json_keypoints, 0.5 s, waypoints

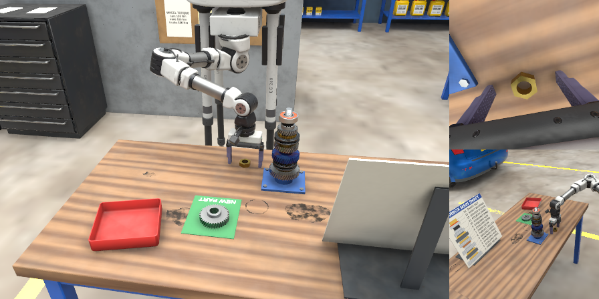R 677 107 13, 1 0 -100, -8 -100 0, 99. Base. Camera 1751 242 726, -84 -16 -52, -18 98 -2
{"arm": {"points": [676.6, 106.8, 132.8, 682.1, 166.1, 12.8, 672.7, 47.3, 12.8]}, "base": [0.0, 0.0, 0.000]}

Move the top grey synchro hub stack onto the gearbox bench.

{"arm": {"points": [669.8, 107.7, 150.8, 680.0, 166.7, 30.9, 675.3, 47.3, 31.2]}, "base": [-0.1, 0.1, 0.000]}
